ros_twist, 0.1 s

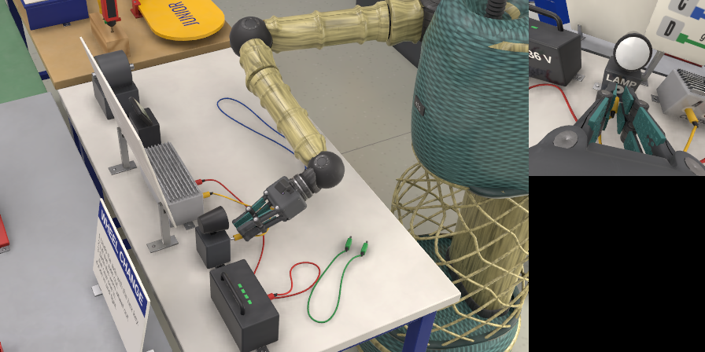R 714 243 61, 88 21 -44, 23 -97 0, 13. Camera 966 1433 1313, -18 -72 -67, -97 23 2

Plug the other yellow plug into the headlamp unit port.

twist: {linear: {x: 0.025, y: 0.000, z: 0.008}, angular: {x: 0.00, y: 0.00, z: 0.00}}
gripper: {position: 0.000}
